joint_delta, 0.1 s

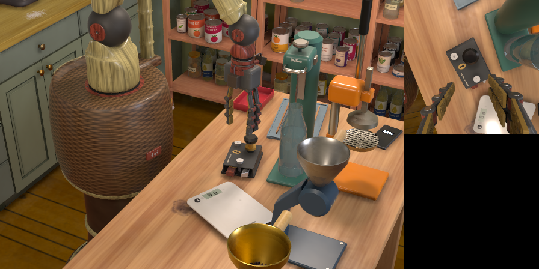R joints -16 3 30 114 -2 33 103, 452 116 156, 1 -1 -100, 100 7 1, 65. Torso joints 262. Camera 1482 -1096 1116, -59 60 -53, 72 70 -1

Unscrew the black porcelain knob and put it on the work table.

R444511500488510503763495
